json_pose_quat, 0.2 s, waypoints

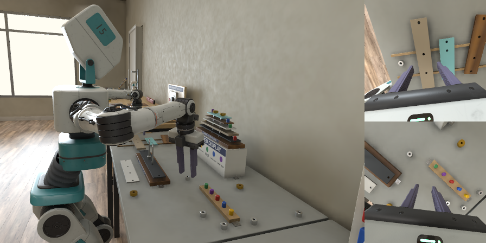R 396 -379 104, 14 8 -99, 48 -88 0, 45. L 391 378 67, 1 0 -100, 100 -8 1, 79. Base. Camera -3 -1174 477, 41 89 -20, 91 -41 4
{"right": {"position": [0.396, -0.379, 0.104], "rotation": [0.022, -0.965, -0.248, -0.076], "gripper": 0.045}, "left": {"position": [0.391, 0.378, 0.067], "rotation": [0.003, 0.736, 0.677, 0.003], "gripper": 0.079}, "base": [0.000, 0.000, 0.000]}

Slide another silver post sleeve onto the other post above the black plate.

{"right": {"position": [0.395, -0.430, 0.094], "rotation": [0.014, -0.958, -0.282, -0.050]}, "left": {"rotation": [0.002, 0.736, 0.677, 0.003]}}
